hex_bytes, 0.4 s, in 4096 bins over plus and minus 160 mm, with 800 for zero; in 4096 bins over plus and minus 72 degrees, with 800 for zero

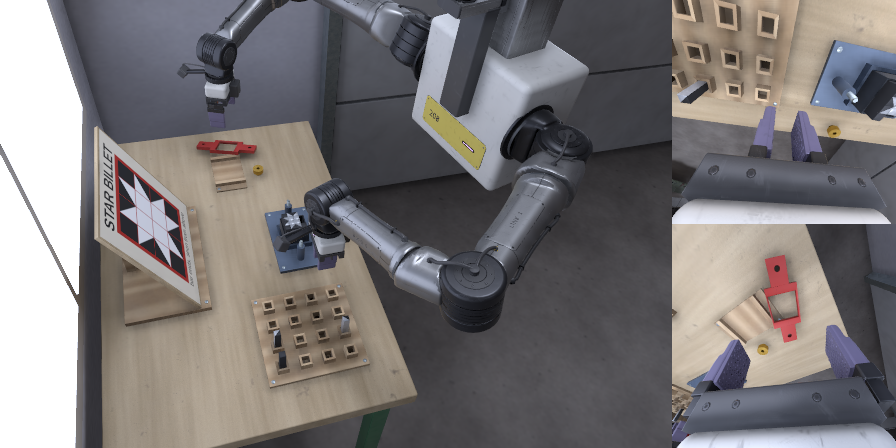R -237 895 1179, 0 100 0, 11 0 99, 94. L 39 926 727, 0 100 -1, -27 1 96, 23. Camera 1034, 5 75 66, 100 -7 0

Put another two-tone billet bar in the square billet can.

8017FF80080080080000379031482B7FB804801C0F
